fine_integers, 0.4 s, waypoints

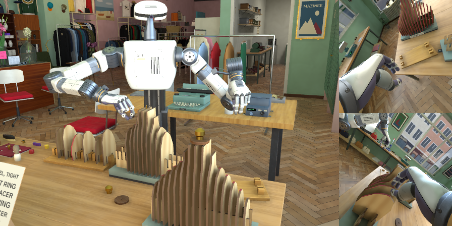R 501 -47 277, 8 48 -87, 21 85 48, 8, tips 15 37 124, 22 61 126, 4 60 125, -10 40 67, -22 39 60. L 440 440 293, 0 0 -100, -98 -17 0, 23, tips 15 -28 124, 23 -66 126, 6 -66 125, -10 -40 66, -21 -39 59. Base. Camera 1792 227 637, -96 -7 -26, -7 100 -1
50130,-4671,27690,3446,29940,7777,811,1465,3729,12370,2201,6125,12604,386,5956,12490,-980,4018,6652,-2166,3924,5986,44017,43971,29252,24044,-20184,4,2268,1476,-2796,12450,2340,-6559,12568,608,-6570,12506,-1000,-4018,6587,-2135,-3931,5913,0,0,0

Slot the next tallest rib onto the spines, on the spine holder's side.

41898,-16954,24653,3972,31106,361,1092,1463,3382,12393,2346,5996,12504,586,5956,12490,-982,4020,6661,-2128,3945,5918,44009,43964,29264,24047,-20186,3,2286,1484,-2700,12456,2274,-6573,12565,611,-6576,12503,-1048,-3981,6672,-2109,-3931,5897,-5,-7,-1
